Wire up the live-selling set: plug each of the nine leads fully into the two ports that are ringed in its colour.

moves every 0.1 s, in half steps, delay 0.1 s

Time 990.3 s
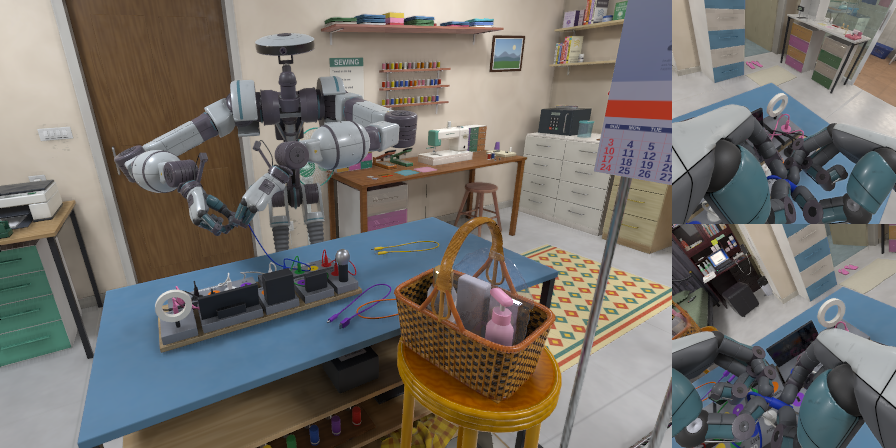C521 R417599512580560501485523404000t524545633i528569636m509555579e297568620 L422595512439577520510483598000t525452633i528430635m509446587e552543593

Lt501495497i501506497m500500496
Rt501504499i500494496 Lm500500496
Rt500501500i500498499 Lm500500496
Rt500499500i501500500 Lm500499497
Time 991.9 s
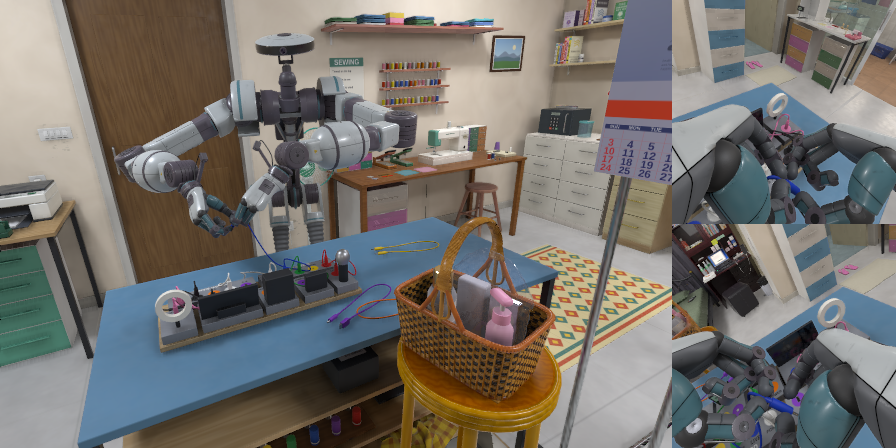C521 R417599512580560501485523404008t524538633i526579636m509554592e297568620 L422595512439577520510483598000t525452633i528431635m509444578e552543593

R484498501m500501501 L500504492499506493500
R467494504 L500506480496514487500
R449486511499498504500 L503510463492524480500
R441476520499496510500 L504516451487532473500
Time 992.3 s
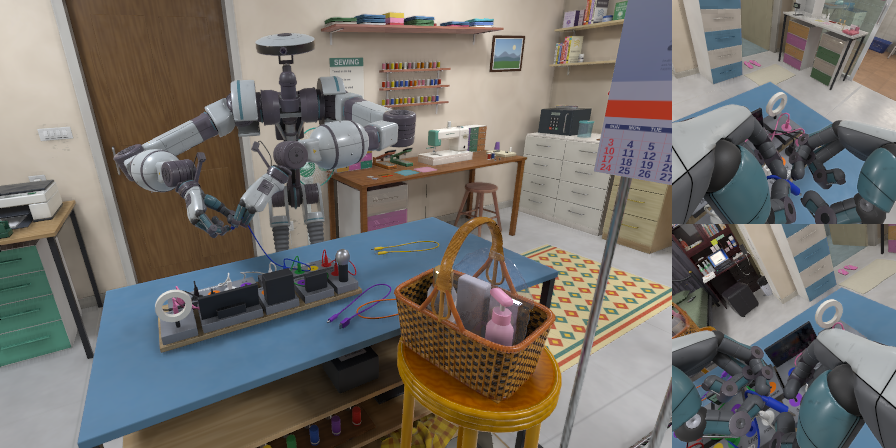C521 R413598512580561501484523404008t524538633i526579636m509555593e294565623 L423596509445581522516484597000t525452633i528431635m509444578e548541591

R448468524499488524500 L503520441483538466500
R462466524498480541500 L503524435479542465500e422478467
R473466521496474549500 L504524434476544465500
R479466521493474552500 L509526435472546466500
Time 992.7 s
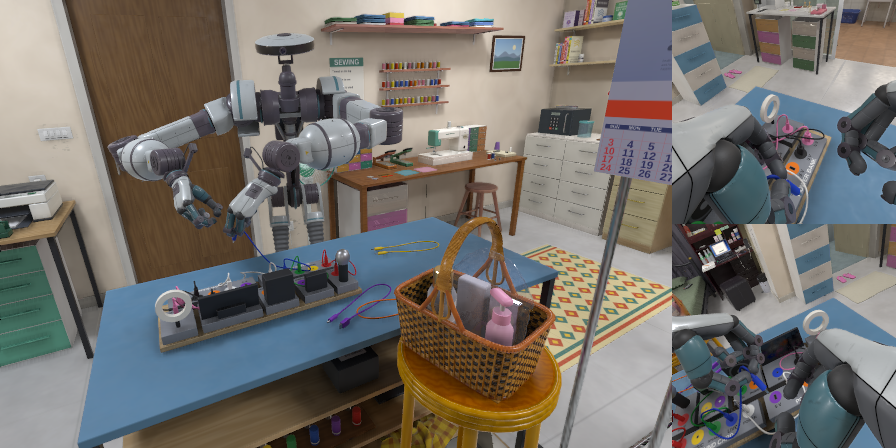C521 R403593516569572506488519403008t524538633i526579636m509555593e290557625 L424600499467591524536489593000t525452633i528431635m509444578e537538586

R479468524490474552500 L507528439469546469500
R477466525489474551500 L507528439466544472500
R479464527487474549500 L507530439465544473500
R480466525486474548500 L509538443466540477500
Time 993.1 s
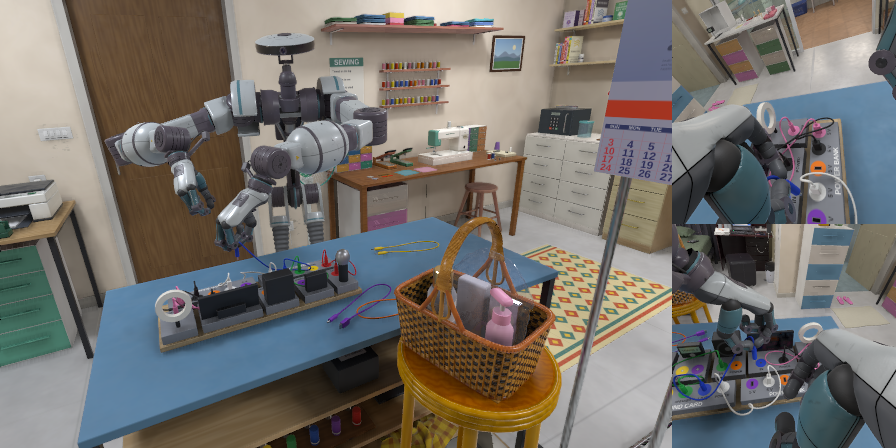C521 R396587522534594509502509400008t524538633i526579636m509555593e291551620 L427606484497600508564496576000t525452633i528431635m509444578e521539582

R482472524484478544500 L510552451477526486500e462526496
R484478521486480537500e500480492 L510562459e462532499
R490484516490486527500 L504554476497502500500e472530500
R493490510494492517500 L501536490
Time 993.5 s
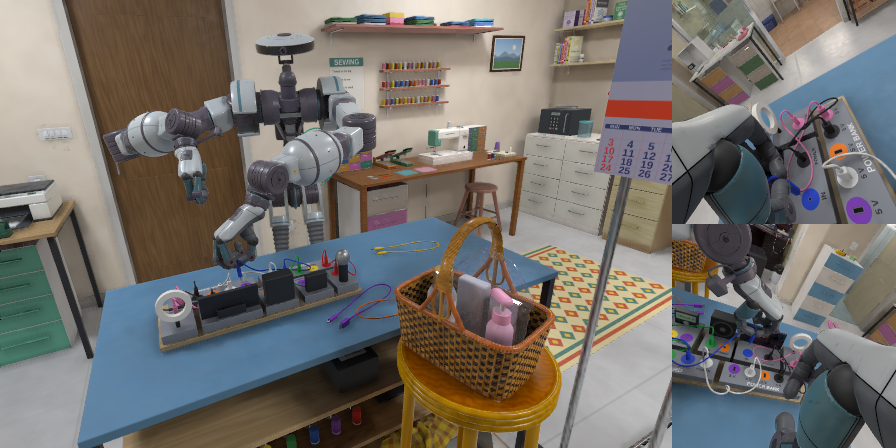C521 R392582526508600503514501401008t524538633i526579636m509555593e292549618 L429616475506600496576498566000t525452633i528431635m509444578e514544581

R497496506 L500516500
R499498501499498501500 L500508503
L500498500
hold
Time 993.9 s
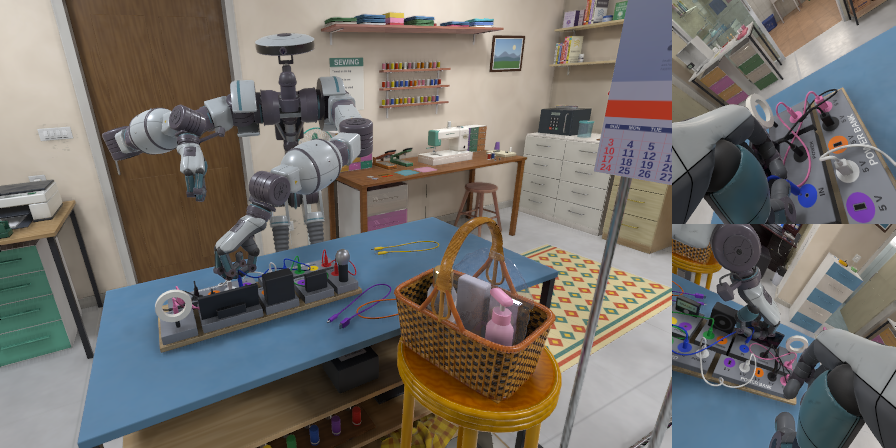C521 R390581527500600500518500402008t524538633i526579636m509555593e291548618 L430621473505600495576499566000t525452633i528431635m509444578e512547581

hold
L499510499500500506500
L499516496499500510500
L501522496499500510500
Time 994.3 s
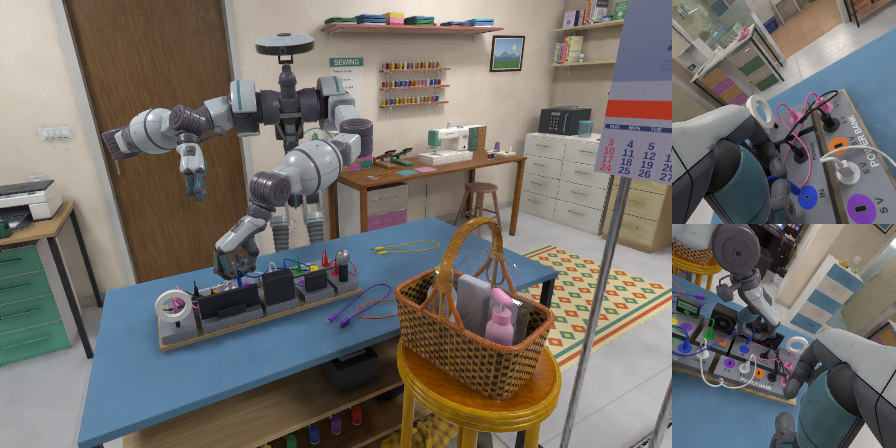C521 R390581527500600500518499402008t524538633i526579636m509555593e291547618 L429622473503600495576501566000t525452633i528431635m509444578e513547581

L500514497
L499508499
hold
hold
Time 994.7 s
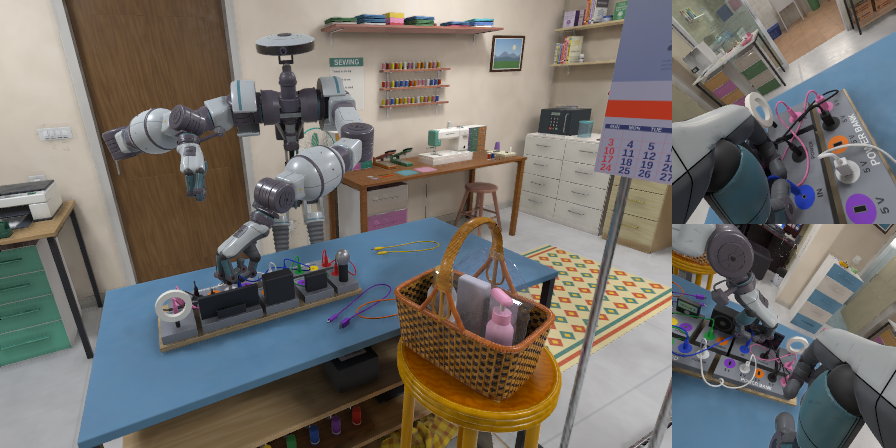C521 R390581527500600500518500402008t524538633i526579636m509555593e291547618 L429624472500600494575504566000t525452633i528431635m509444578e513551582

hold
hold
L501504501
L501508501
L501510501
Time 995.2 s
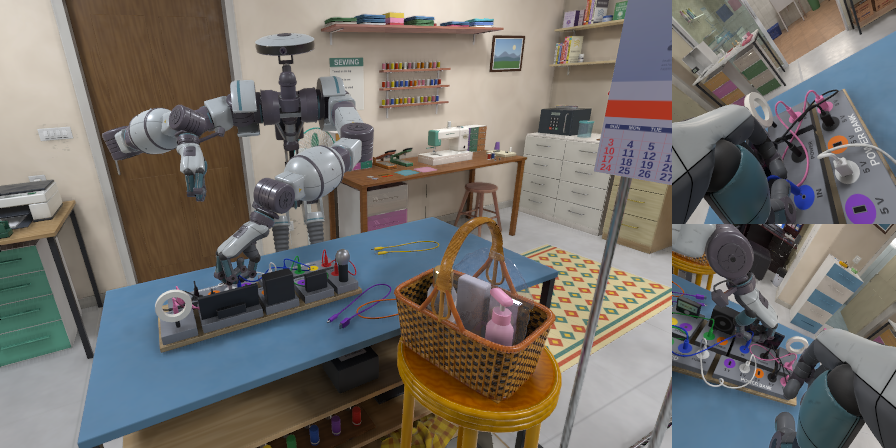C521 R391581527500600500518500402008t524538633i526579636m509555593e291547618 L429625473500600494575504566000t525452633i528431635m509444578e513551582

L500510500
L500510500
L500510500
hold
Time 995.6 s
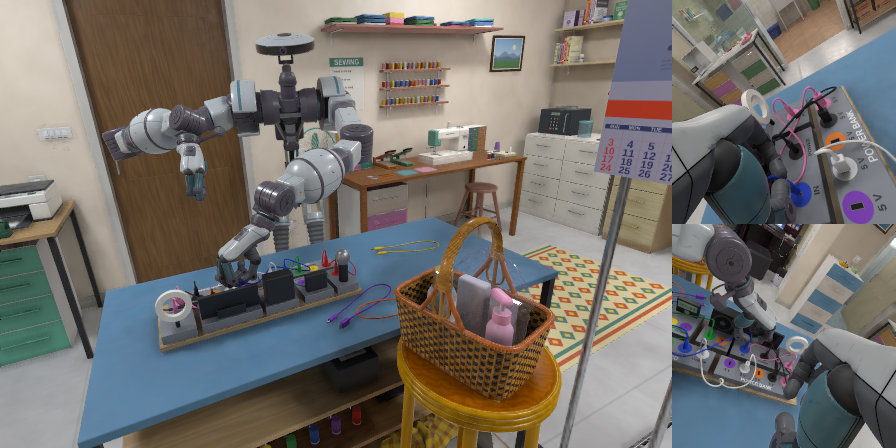C521 R390581527500600500518500402008t524538633i526579636m509555593e291547618 L429627473500600494575504566000t525452633i528431635m509444578e512552583

hold
hold
L500510500
L500514500
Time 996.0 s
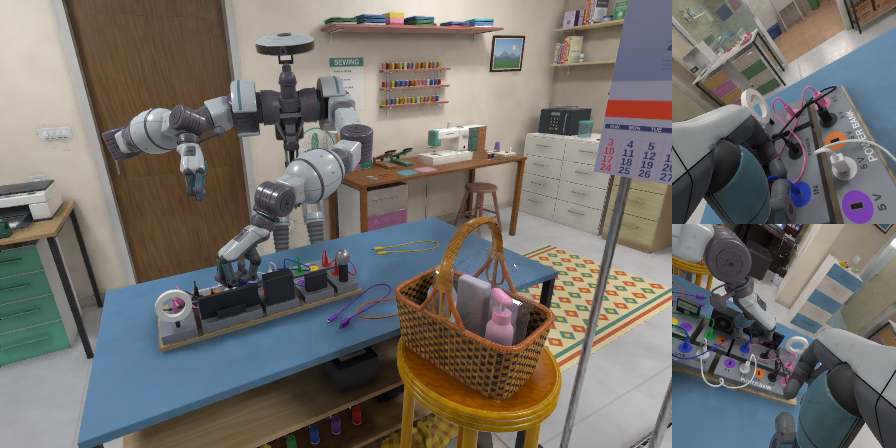C521 R390581527500600500518500402008t524538633i526579636m509555593e291547618 L429627473500600494575504566000t525452633i528431635m509444578e512553583

L500518500
L501520499
L501522499
L501524499
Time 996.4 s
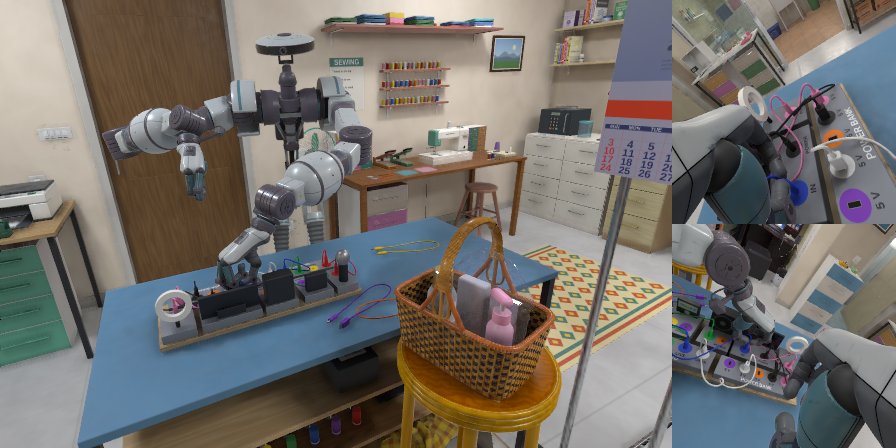C521 R390580527500600499518499402008t524538633i526579636m509555593e291547618 L429629473499600494575504565000t525452632i528431634m509444578e512554583

L501528499
L501530499
L503524500
hold
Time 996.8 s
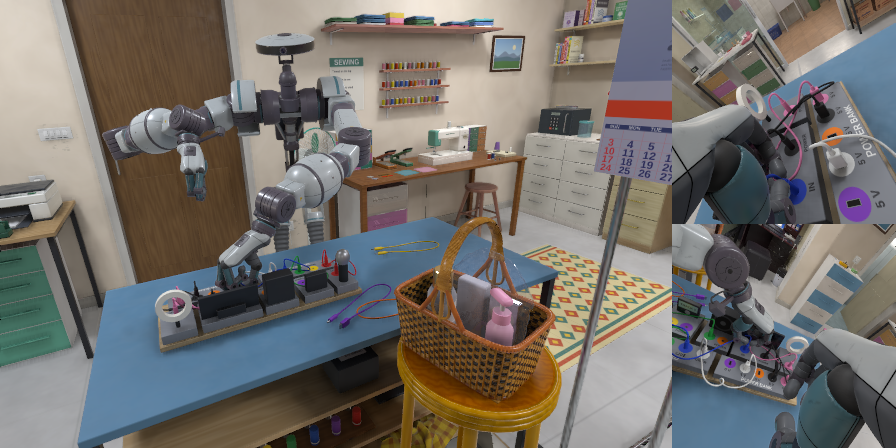C521 R391580527500600499518499402008t524538633i526579636m509555593e291547618 L429630472499600494575505566000t524453632i528430634m509444578e510555583

L501518501
L501512501
L500506500
L501500501e501490499
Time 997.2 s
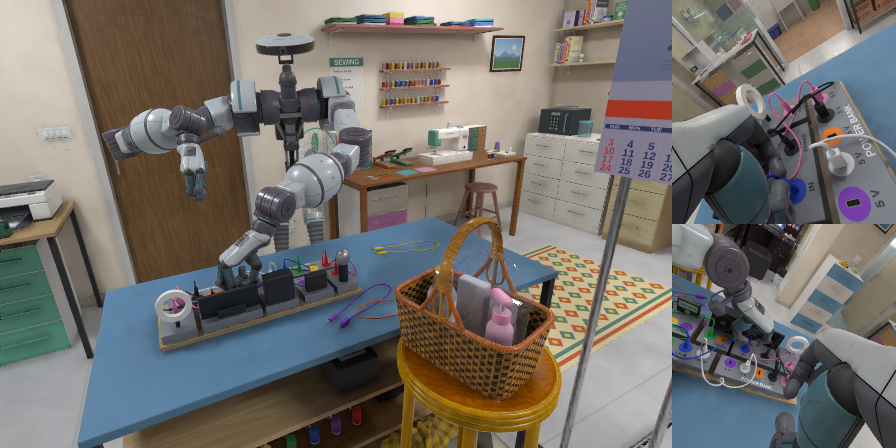C521 R391581527500600500518500402008t524538633i526579636m509555593e291548618 L429630473499600494575504566000t524452632i528430634m509444578e511556583

Le501490499
hold
L500502500
hold
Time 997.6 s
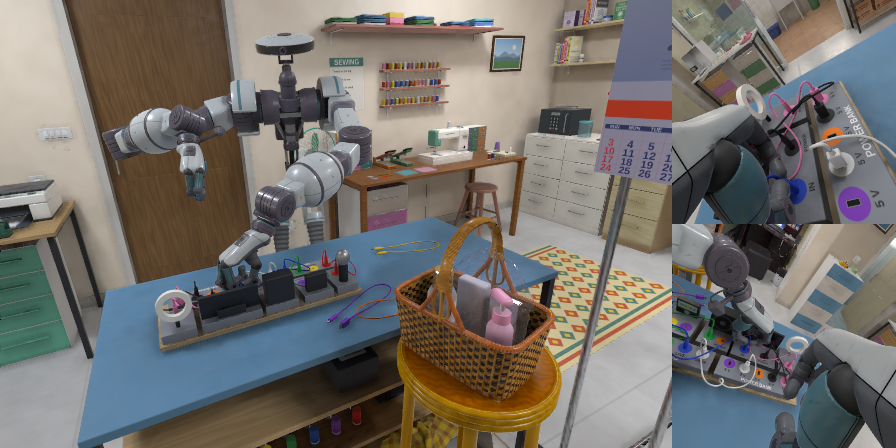C521 R390581527500600500518500402008t524538633i526579636m509555593e291547618 L429630473500600494575504566000t524452632i528431634m509444578e511554583

hold
L500498500
L500496500
L500494500
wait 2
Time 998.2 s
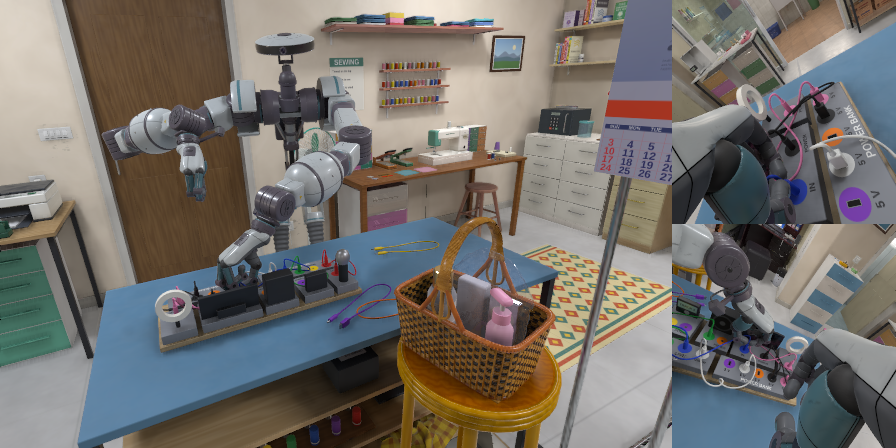C521 R390581527500600500518500402008t524538633i526579636m509555593e291547618 L429630473500600494575504566000t524452633i528431635m509444578e511554583

hold
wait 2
L501496501
hold
hold
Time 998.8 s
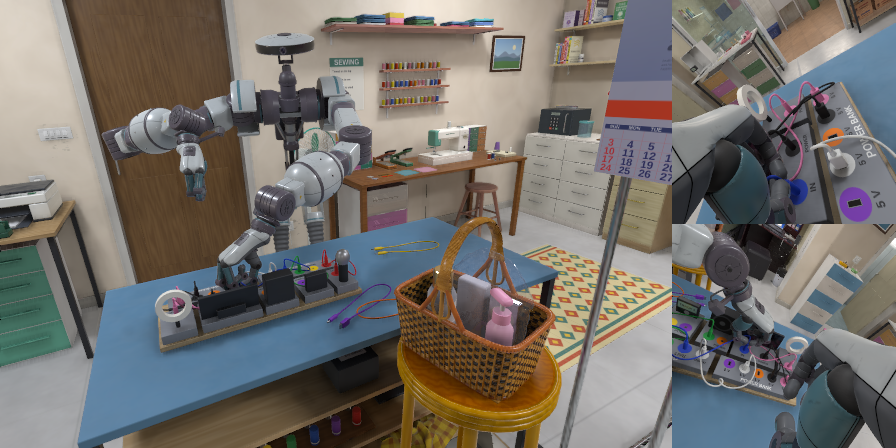C521 R390580527500600500518500402008t524538633i526579636m509555593e291547618 L429629473500600494575504566000t524452633i528431635m509444578e511554583

L499496501t501494497
hold
hold
Le501508501
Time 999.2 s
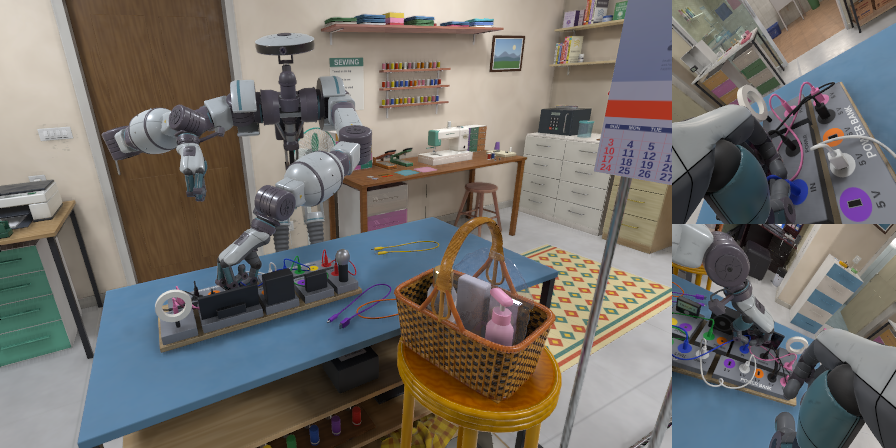C521 R390581527500600500518500402008t524538633i526579636m509555593e291547618 L429629473500600494575504566000t524452633i528431635m509444578e511554583

Le500524506
Le496540510
Le493544513
Le490544513
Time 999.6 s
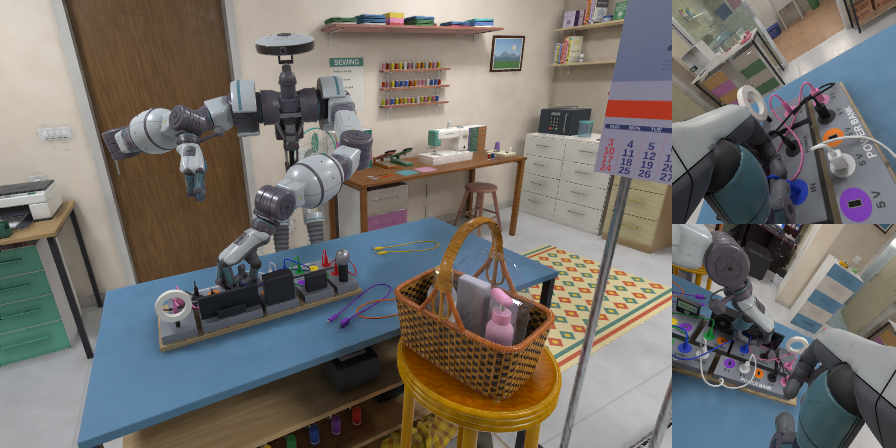C521 R390581527500600500518500402008t524538633i526579636m509555593e291547618 L429629472500600494576504565000t524452633i528431635m509444578e511558584

Le487544513
Le483544514
Le480542514
Le477540514
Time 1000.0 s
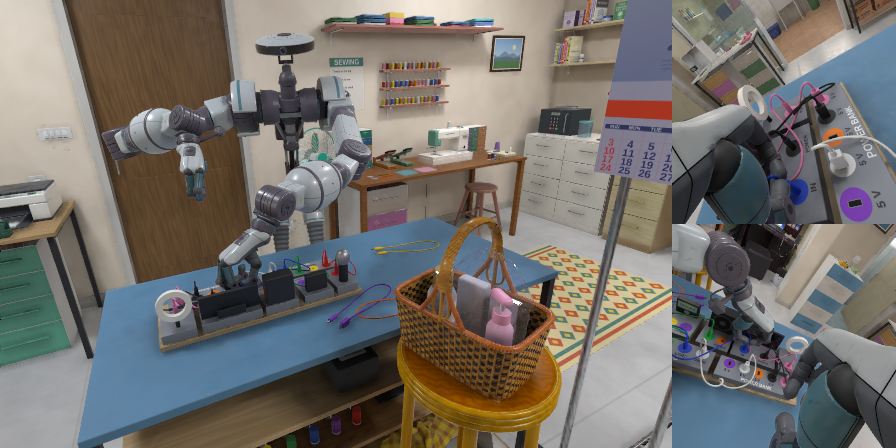C521 R390581527500600500518500402008t524538633i526579636m509555593e291547618 L429629473500600494576504565000t524452633i528431635m509444578e508567587

Le477538514
Le475538514
Le472534514
hold
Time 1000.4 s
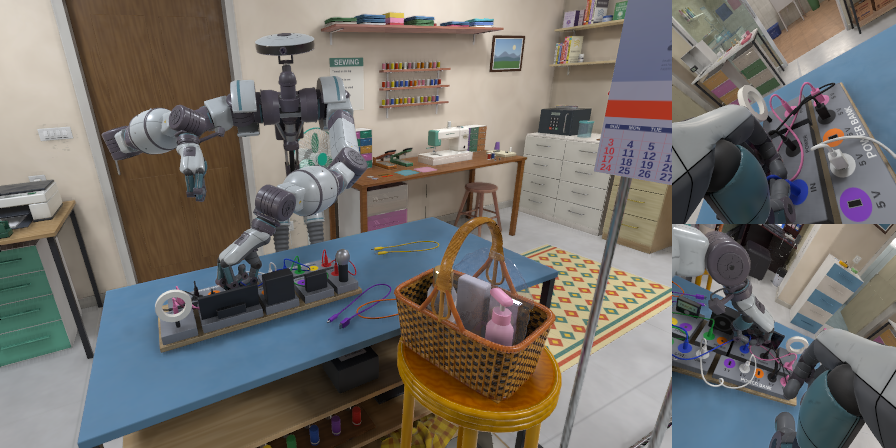C521 R390581527500600500518500402008t524538633i526579636m509555593e291547618 L429629473499600494576504565000t524452633i528431635m509444578e502577590

hold
hold
hold
Lt500498498i500502498m500501503
Lt500505500i499495500m500502509
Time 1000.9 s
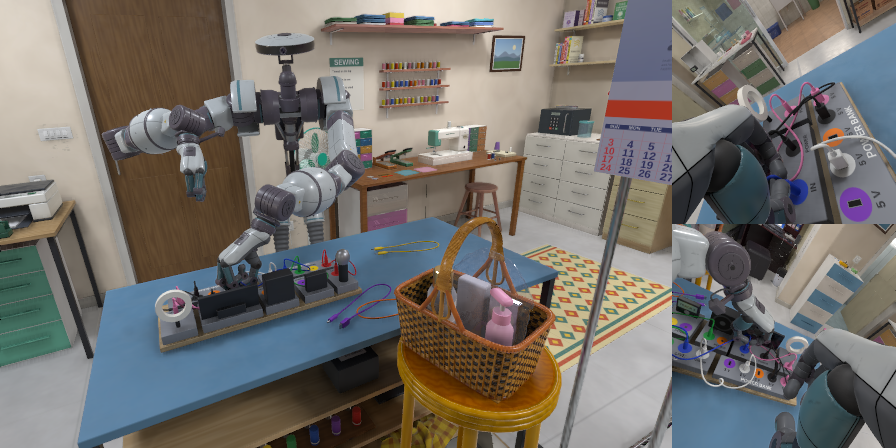C521 R391581527500600500518500402008t524538633i526579636m509555593e291547618 L429629473500600494576504565000t524452633i528431635m509444579e501577591

Lt500510500i499491500m500501508
Lt500511501i499490501m500501510
Lt500507500i499494500m500500507
Lt500503500
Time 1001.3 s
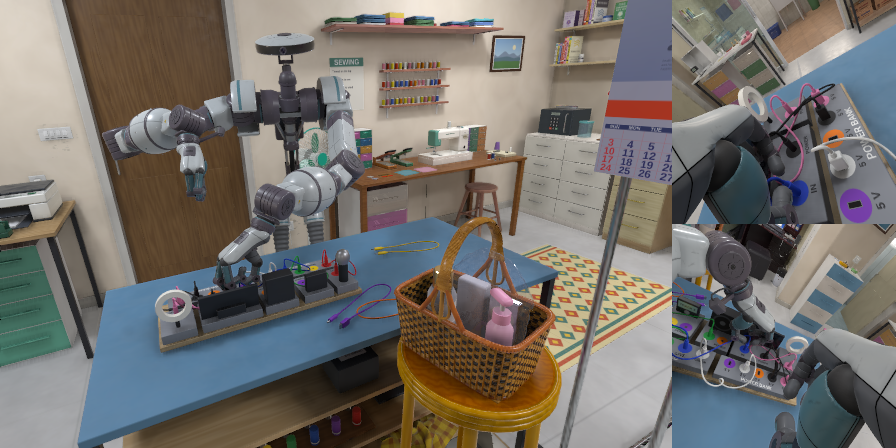C521 R390581527500600500518500402008t524538633i526579636m509555593e291547618 L429629473500600494576504565007t524461633i526422635m509446590e501577591

hold
L501500499
hold
R503500503 L500496500
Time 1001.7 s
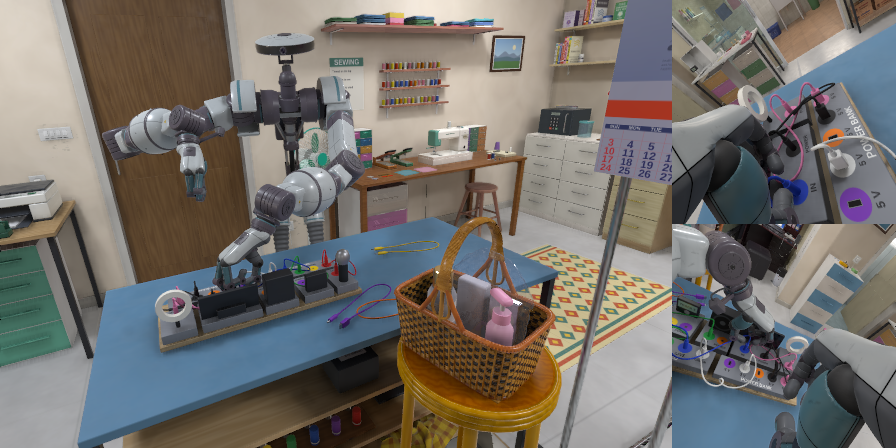C521 R390581527500600500518500402008t524538633i526579636m509555593e291547618 L429629473500600494576504565009t524463633i526421635m509446593e501577591

R514504506 L500480500e510490496
R528512509 L501460501e524478490
R551520514 L516436507e542474492
R571526520497498500500 L535424518500498500500
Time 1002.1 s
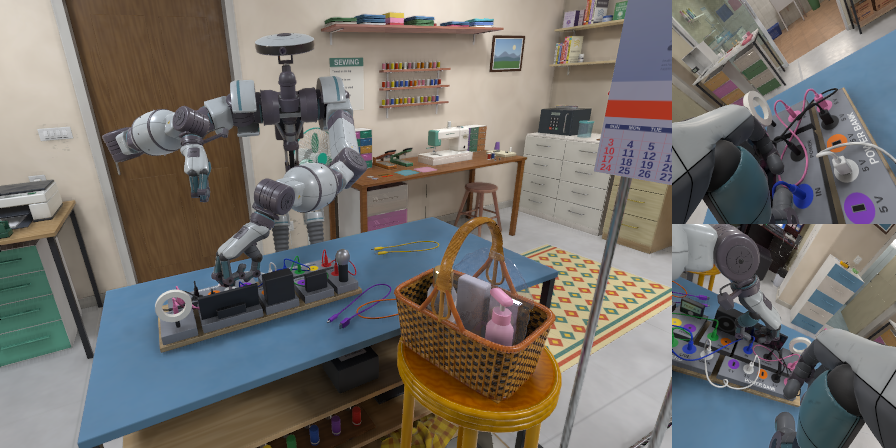C521 R394582528500600500518499402008t524538633i526579636m509555593e293549617 L429624473500600494576504565009t524463633i526421635m509446593e504575590

R588532526 L569428536504492501500
R596536528496498501500 L597444553510484504500
R599538531 L614464561516476507500
R600536530497500500500e562550449 L617470564517472509500
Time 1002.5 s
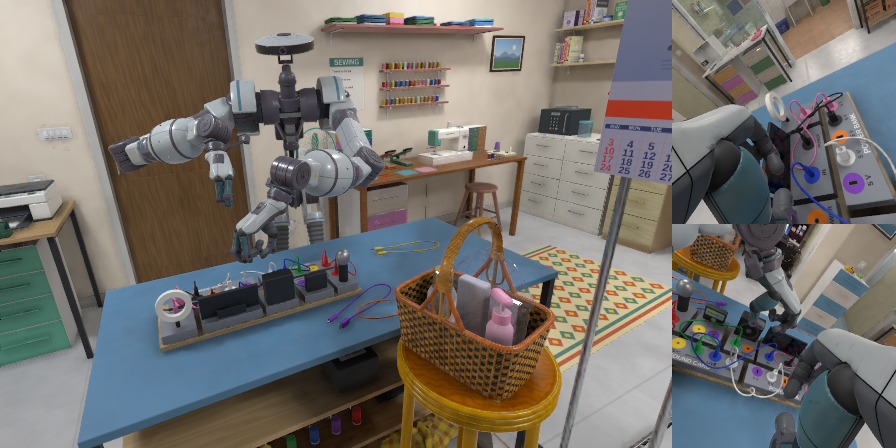C521 R412589533500600497519497402008t524538633i526579636m509555593e301557609 L444611481499600497570503571009t524463633i526421635m509446593e520575592

R599536528496500499500e567548451 L617474564517472509500e599530551
R596536528496498499500e571548452 L617474564517472509500
R598538530497498500500e576552455 L617476567517472511500
R598536530497498500500e579552458 L619474565517470511500
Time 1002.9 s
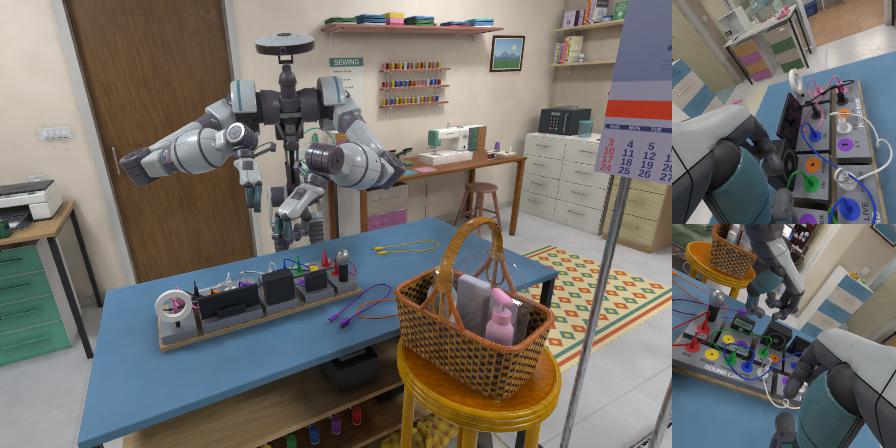C521 R434597540501600495520495402008t524538633i526579636m509555593e318570596 L469605497491599507553498585009t524463633i526421635m509446593e546583606

R599536528497498500500e584550462 L621472565516470513500
R598538530497498500500e585550466 L621478565516470513500
R596536528494498500500e588546469 L619474565516472513500
R596536528e589544470 L619474565514472514500
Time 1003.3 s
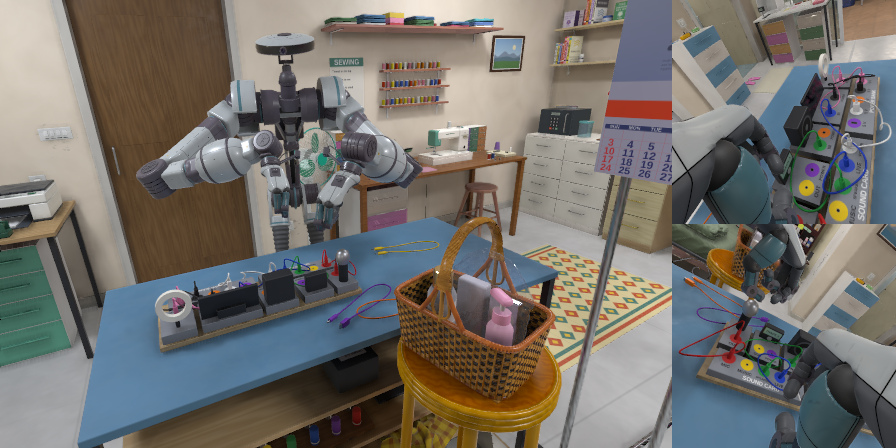C521 R452604545501600493521493402008t524538633i526579636m509555593e331578591 L490599508482597513537495593009t524463633i526421635m509446593e560585616

R598540530496498499500e591544475 L620476567514472514500
R599536528e592540479 L621476568513470516500
R599536528496500499500e593538483 L620472567510470516500
R598536530496500499500e595536487 L621476568510470516500
